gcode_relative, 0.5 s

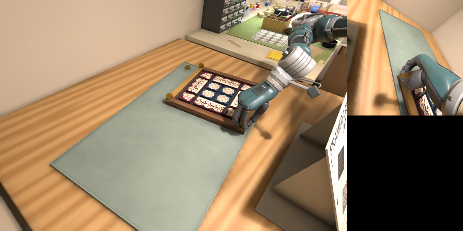R 412 -3 50, 3 4 -100, 79 61 5, 10, tips 14 36 123, 23 55 124, 6 67 126, -11 42 56, -22 42 51. Base. Camera 476 552 522, 23 -71 -66, -94 -34 3

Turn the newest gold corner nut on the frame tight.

G91 G1 X-1.6 Y1.8 Z-0.3 A0.8 B0.0 C0.0 S0.4
M100 (index) 0.9 1.4 1.2
M100 (middle) -0.9 -1.4 -1.7
